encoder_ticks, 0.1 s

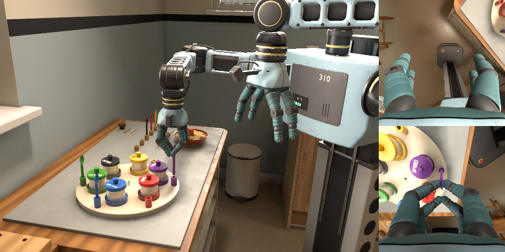R joints 95 48 -94 104 -87 88 96, 471 -184 161, 0 0 -100, -77 64 0, 0, tips 19 -9 131, 19 7 131, -19 5 130, -19 -6 130. L joints 143 37 -119 106 -50 87 -34, 411 140 335, 0 0 -100, 0 -100 0, 112, tips 19 66 131, 19 -66 131, -19 -66 131, -19 66 131. Torso joints 666. Base. Camera 864 659 561, -44 -83 -33, -89 46 2
3127,2590,973,3229,1057,3053,3137,0,19,-9,131,19,7,131,-19,5,130,-19,-6,130,3675,2470,691,3249,1483,3041,1666,112,19,66,131,19,-66,131,-19,-66,131,-19,66,131,666,0,0,2048

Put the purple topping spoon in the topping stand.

3124,2594,972,3234,1053,3048,3139,0,19,4,125,19,-12,121,-19,-12,121,-19,11,121,3675,2470,691,3249,1483,3041,1666,112,19,66,131,19,-66,131,-19,-66,131,-19,66,131,666,0,0,2048
